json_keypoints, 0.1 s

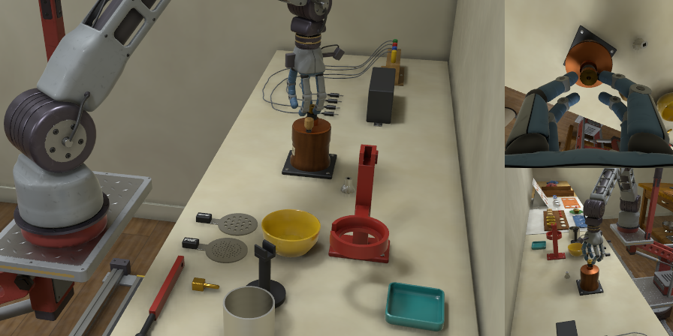R 659 507 987, 0 0 -100, 52 -86 0, 30, tips 19 -23 147, 18 23 147, -18 23 146, -18 -23 146. Camera 855 -997 1619, -19 86 -47, 98 21 0
{"arm": {"points": [659.3, 506.4, 1106.9, 646.2, 528.1, 987.0, 672.3, 485.0, 986.9], "thumb": [18.9, -23.1, 146.7], "index": [18.4, 23.2, 146.8], "middle": [-18.4, 23.2, 146.5], "ring": [-18.4, -23.2, 146.2]}}

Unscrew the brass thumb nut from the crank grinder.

{"arm": {"points": [656.7, 517.1, 1106.9, 656.3, 541.5, 986.8, 656.8, 491.3, 987.1], "thumb": [18.9, -23.1, 146.8], "index": [18.4, 23.1, 146.9], "middle": [-18.4, 23.0, 146.6], "ring": [-18.4, -22.8, 146.3]}}
